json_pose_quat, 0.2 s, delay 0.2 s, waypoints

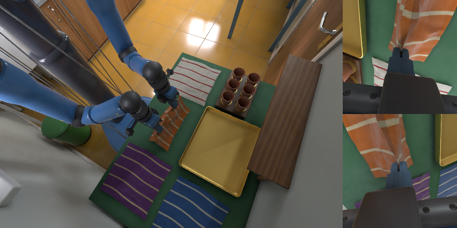R 459 -67 102, 36 0 -93, 93 -2 36, 2. L 461 74 102, 36 -1 -93, -93 3 -36, 2. Base. Camera 656 -197 796, -25 30 -92, 87 48 -8
{"right": {"position": [0.459, -0.067, 0.102], "rotation": [0.128, 0.704, 0.687, 0.128], "gripper": 0.002}, "left": {"position": [0.461, 0.074, 0.102], "rotation": [0.128, -0.686, 0.705, -0.128], "gripper": 0.002}, "base": [0.000, 0.000, 0.000]}

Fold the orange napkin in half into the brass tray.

{"right": {"position": [0.466, -0.066, 0.117], "rotation": [0.153, 0.696, 0.685, 0.152], "gripper": 0.003}, "left": {"position": [0.468, 0.075, 0.118], "rotation": [0.155, -0.684, 0.696, -0.156], "gripper": 0.003}}
